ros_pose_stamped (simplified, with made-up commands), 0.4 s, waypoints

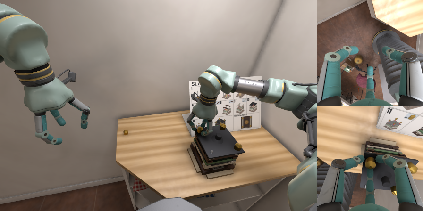R 433 -355 151, 0 0 -100, -52 -86 0, 32, tips 0 -24 147, 20 12 146, -21 12 146. L 451 108 316, 0 0 -100, 0 -100 0, 63, tips 0 40 147, 35 -20 147, -35 -20 147. Base. Camera 107 -33 605, 74 -29 -61, -36 -93 0
right_pose: {position: {x: 0.4328, y: -0.3553, z: 0.1512}, orientation: {x: 0.963, y: -0.268, z: 0.000, w: 0.002}}
right_gripper: {position: 0.0317}
right_thumb: {thumb_x: 0.0000, thumb_y: -0.0241, thumb_z: 0.1467}
right_index: {index_x: 0.0201, index_y: 0.0123, index_z: 0.1462}
right_middle: {middle_x: -0.0206, middle_y: 0.0119, middle_z: 0.1463}
left_pose: {position: {x: 0.4512, y: 0.1082, z: 0.3158}, orientation: {x: -1.000, y: -0.001, z: 0.001, w: 0.001}}
left_gripper: {position: 0.0635}
left_thumb: {thumb_x: 0.0000, thumb_y: 0.0399, thumb_z: 0.1468}
left_index: {index_x: 0.0345, index_y: -0.0195, index_z: 0.1469}
left_middle: {middle_x: -0.0345, middle_y: -0.0195, middle_z: 0.1469}
base: {forward: 0.0000, left: 0.0000, turn_left: 0.000}

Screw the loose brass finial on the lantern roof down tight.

right_pose: {position: {x: 0.4331, y: -0.3554, z: 0.1522}, orientation: {x: 0.970, y: 0.245, z: 0.000, w: 0.001}}
right_gripper: {position: 0.0320}
right_thumb: {thumb_x: 0.0000, thumb_y: -0.0237, thumb_z: 0.1470}
right_index: {index_x: 0.0199, index_y: 0.0120, index_z: 0.1454}
right_middle: {middle_x: -0.0209, middle_y: 0.0119, middle_z: 0.1463}
left_pose: {position: {x: 0.4510, y: 0.1081, z: 0.3159}, orientation: {x: -1.000, y: -0.001, z: 0.001, w: 0.000}}
left_gripper: {position: 0.0637}
left_thumb: {thumb_x: 0.0000, thumb_y: 0.0407, thumb_z: 0.1469}
left_index: {index_x: 0.0349, index_y: -0.0196, index_z: 0.1470}
left_middle: {middle_x: -0.0349, middle_y: -0.0196, middle_z: 0.1470}
